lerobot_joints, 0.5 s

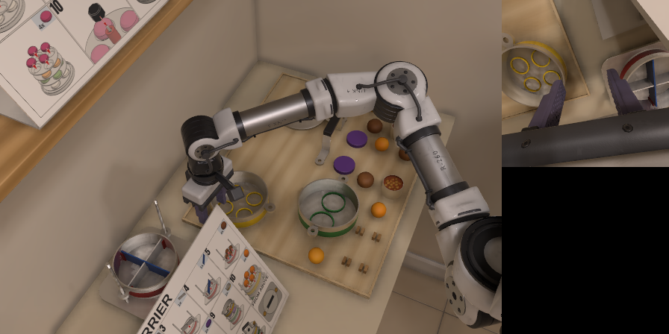R joints 47 110 -97 95 -70 81 -133, 773 11 1024, 1 1 -100, 3 100 1, 53. Torso joints 686. Base. Camera 329 495 1954, 36 -52 -78, -85 -52 -5
{"j1.pos": 47.1, "j2.pos": 110.1, "j3.pos": -96.6, "j4.pos": 95.4, "j5.pos": -70.4, "j6.pos": 81.1, "j7.pos": -132.6, "grip.pos": 49, "t1.pos": 685.5, "forward.pos": 0.0, "left.pos": 0.0, "turn_left.pos": 0.0}

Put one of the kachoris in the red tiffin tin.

{"j1.pos": 71.2, "j2.pos": 107.5, "j3.pos": -91.6, "j4.pos": 110.5, "j5.pos": -73.0, "j6.pos": 81.5, "j7.pos": -134.2, "grip.pos": 49, "t1.pos": 686.5, "forward.pos": 0.0, "left.pos": 0.0, "turn_left.pos": 0.0}
